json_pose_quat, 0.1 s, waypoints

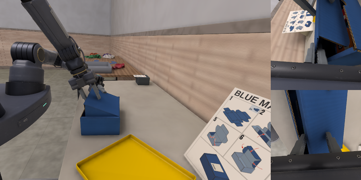R 391 70 125, 40 1 -92, 92 1 40, 48. L 427 179 116, 55 -81 -22, -36 1 -93, 5. Base. Camera 524 -588 397, 9 94 -32, 100 -8 6
{"right": {"position": [0.391, 0.070, 0.125], "rotation": [0.142, 0.689, 0.696, 0.145], "gripper": 0.048}, "left": {"position": [0.427, 0.179, 0.116], "rotation": [0.095, -0.337, 0.704, -0.617], "gripper": 0.005}, "base": [0.000, 0.000, 0.000]}

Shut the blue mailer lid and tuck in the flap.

{"right": {"position": [0.391, 0.070, 0.122], "rotation": [0.122, 0.695, 0.697, 0.124], "gripper": 0.058}, "left": {"position": [0.423, 0.184, 0.118], "rotation": [0.093, -0.337, 0.700, -0.623], "gripper": 0.015}}
